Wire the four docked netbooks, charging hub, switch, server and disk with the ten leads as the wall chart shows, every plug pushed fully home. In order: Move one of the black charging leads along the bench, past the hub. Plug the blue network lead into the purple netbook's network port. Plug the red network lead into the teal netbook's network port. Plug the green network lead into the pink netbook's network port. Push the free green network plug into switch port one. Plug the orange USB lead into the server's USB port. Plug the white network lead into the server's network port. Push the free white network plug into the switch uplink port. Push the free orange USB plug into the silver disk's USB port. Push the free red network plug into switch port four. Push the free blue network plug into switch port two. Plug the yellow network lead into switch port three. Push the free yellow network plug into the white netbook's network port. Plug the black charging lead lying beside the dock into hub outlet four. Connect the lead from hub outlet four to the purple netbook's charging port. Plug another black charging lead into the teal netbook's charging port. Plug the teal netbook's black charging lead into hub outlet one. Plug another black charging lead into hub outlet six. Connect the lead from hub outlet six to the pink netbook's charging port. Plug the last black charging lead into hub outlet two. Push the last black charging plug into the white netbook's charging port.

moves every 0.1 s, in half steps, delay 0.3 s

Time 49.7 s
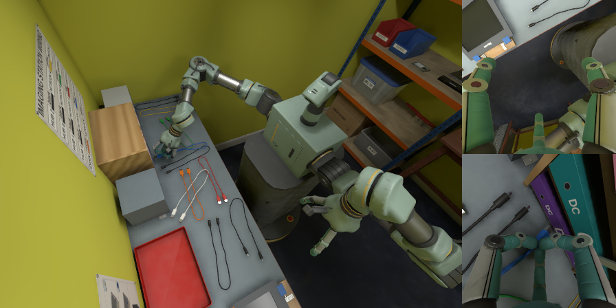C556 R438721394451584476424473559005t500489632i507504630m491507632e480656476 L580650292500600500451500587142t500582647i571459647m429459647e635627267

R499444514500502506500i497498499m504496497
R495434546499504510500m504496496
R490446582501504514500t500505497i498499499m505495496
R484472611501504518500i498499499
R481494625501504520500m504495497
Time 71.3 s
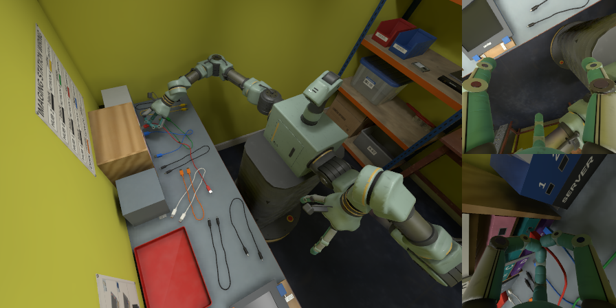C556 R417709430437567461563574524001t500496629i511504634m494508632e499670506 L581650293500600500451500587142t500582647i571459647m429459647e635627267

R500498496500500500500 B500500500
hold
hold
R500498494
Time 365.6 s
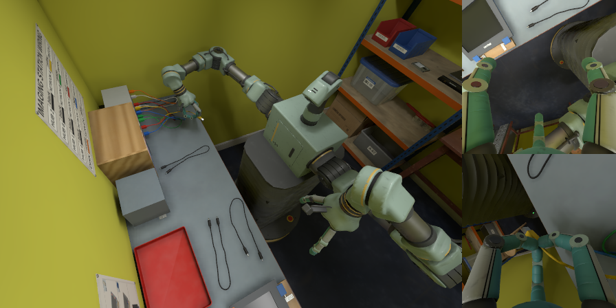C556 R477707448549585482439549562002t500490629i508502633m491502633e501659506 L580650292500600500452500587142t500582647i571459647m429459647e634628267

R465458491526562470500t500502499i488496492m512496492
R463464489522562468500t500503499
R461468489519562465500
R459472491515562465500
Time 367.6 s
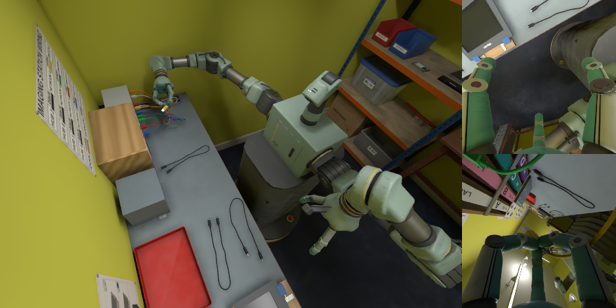C556 R443684439524530408596507527002t500491630i508501634m491501633e498665504 L580650292500600500452500587142t500582647i571459647m429459647e634628267

R457494483473546492500
R463498483478540496500t500506496
R467502486482532497500
R469508488486524499500t500505497i485495489m515495489
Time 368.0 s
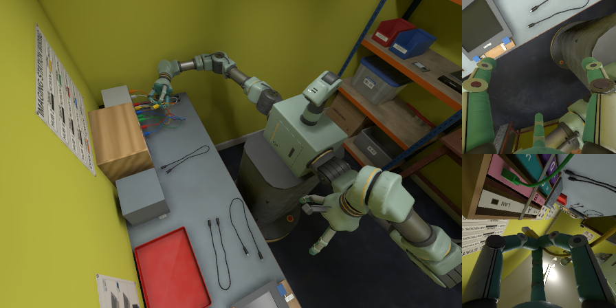C556 R434681436495511401600500494001t500491630i508501634m492501634e505669511 L580650292500600500452500587142t500582647i571459647m429459647e634628267

R469512486490516499500t500503498i487496491m513496491
R469516484
R471518484
R479514486
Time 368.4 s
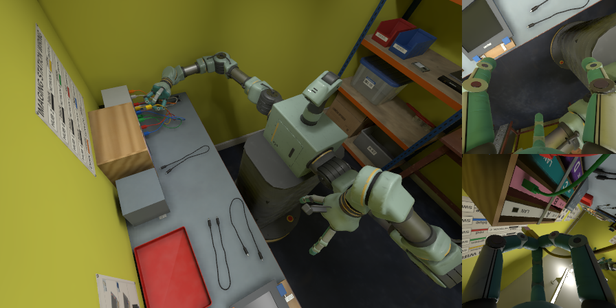C556 R427681434475500403597496475001t500491630i508501634m492501634e508670513 L580650292500600500452500587142t500582647i571459647m429459647e634627267

R488508493500502502500
hold
hold
hold
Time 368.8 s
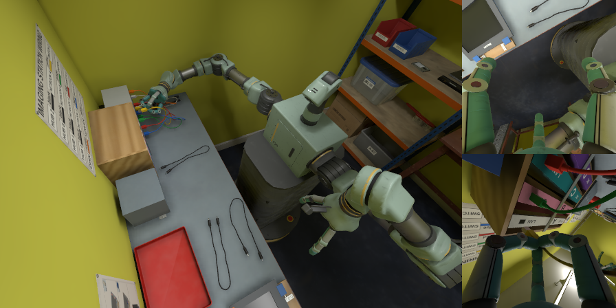C556 R422684432472498404596495472001t500491630i508501634m492501634e504671510 L580650292500600500452500587142t500582647i571459647m429459647e634627267

hold
hold
hold
hold
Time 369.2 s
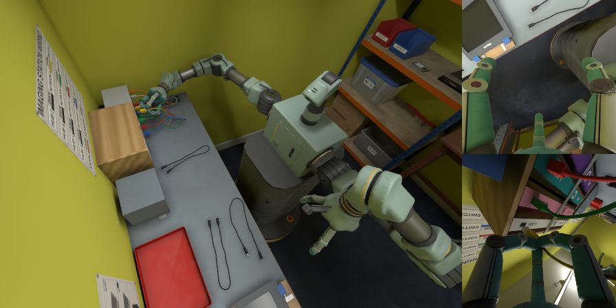C556 R421685431471498404596496471001t500491630i508501634m492501634e503671509 L580650292500600500452500587142t500582647i571459647m429459647e634627267

hold
R502496498502498500500
R498496496504496502500
R496498494504494504500
R495498492504494504500
R495498492504496504500
R497494492
R498492494
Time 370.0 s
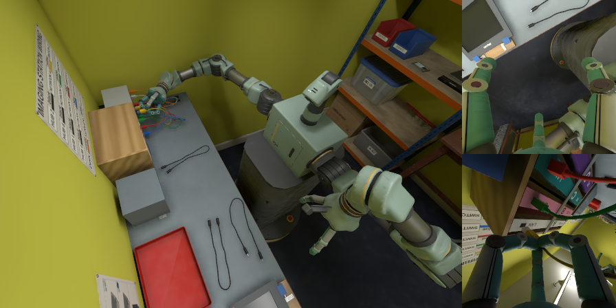C556 R420685431473499404596497473001t500491630i508501634m492501634e502671508 L580650292500600500452500587142t500582647i571459647m429459647e634627267

R500492494
R500494494
R500494494
R498494496t500504498
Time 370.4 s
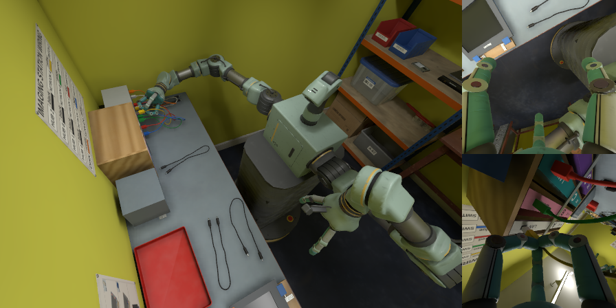C556 R419685429475500403597499475001t500491630i508501634m492501634e500671507 L580650292500600500452500587142t500582647i571459647m429459647e634627267

R496494496t500505497i485495489m515495489
R494496496t500506497i484494488m516494488e489492489 Le496500500
R492496495t500506496i483493487
R492498493
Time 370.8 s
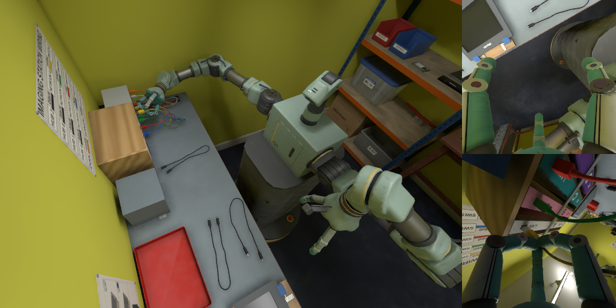C556 R419685429475500403597499475001t500491630i508501634m492502634e500671506 L580650292500600500452500587142t500582647i571459647m429459647e634627267

R502498498
R502498498500500500500
hold
hold
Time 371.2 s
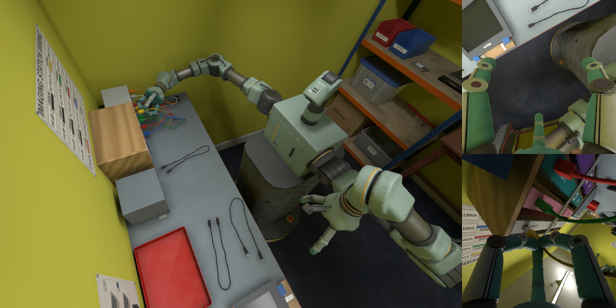C556 R419684429475500403597499475001t500492630i508502634m492502634e499670506 L580650293500600500452500588142t500582647i571459647m429459647e634628267

hold
hold
R500496496
hold
hold
